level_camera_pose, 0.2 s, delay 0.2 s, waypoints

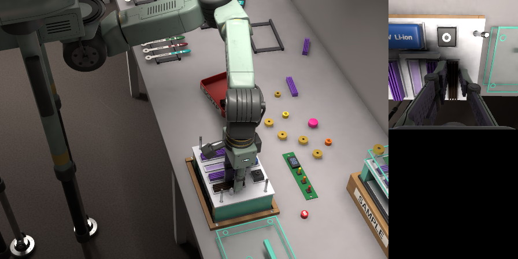R 102 1040 815, 0 100 0, 28 0 -96, 20. Base. Camera 1135, 0 73 68, 100 0 0
R525760454500600500528500404020 B500500500

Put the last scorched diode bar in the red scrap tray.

R525760454500600500527500404012 B500499500
